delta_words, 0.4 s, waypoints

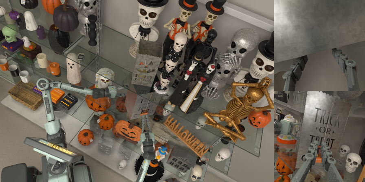R 252 1216 690, -11 -10 99, 99 0 11, 10. L 152 1225 907, 95 10 29, -10 99 -2, 76. Camera 2412, 13 80 59, 99 -16 0

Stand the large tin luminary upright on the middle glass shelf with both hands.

R left 9 up 1 near 62 tipaway 0 open 67 L left 76 up 5 near 31 ccw 1 open 40
